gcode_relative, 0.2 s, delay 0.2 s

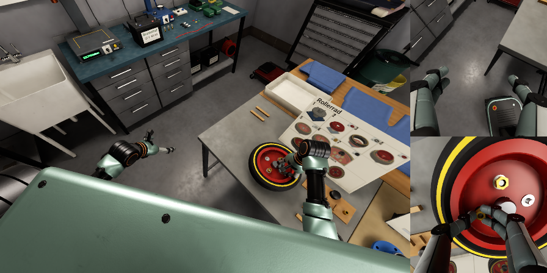R 430 -302 85, 0 0 -100, 75 66 0, 6, tips 0 -11 145, 12 11 146, -12 12 146. L 403 300 151, 60 -11 -79, -18 -98 0, 107, tips 0 63 145, 12 -61 147, -12 -62 147. Base. Camera 118 16 797, 50 12 -86, 23 -97 0

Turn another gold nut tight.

T1 G91 G1 X0.4 Y1.5 Z-0.8 A0.0 B-0.1 C-23.9 S0.0
T2 G91 G1 X0.0 Y0.0 Z0.0 A0.0 B0.0 C0.0 S106.9
